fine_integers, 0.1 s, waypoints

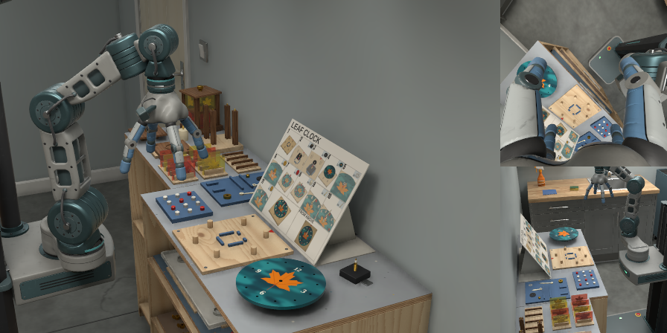R 231 -305 343, 0 0 -100, 0 100 0, 160, tips 0 -93 158, 93 0 158, 0 93 158, -93 0 158. Base. Camera -240 -1583 871, 44 82 -38, 88 -47 0
23135,-30530,34291,-1,-31412,6,16040,0,-9328,15755,9312,0,15762,0,9311,15762,-9311,0,15762,0,0,0

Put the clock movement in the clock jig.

23107,-30547,34305,-2,-31412,15,16040,0,-9326,15756,9309,0,15763,0,9309,15763,-9309,0,15763,1373,-36,-559
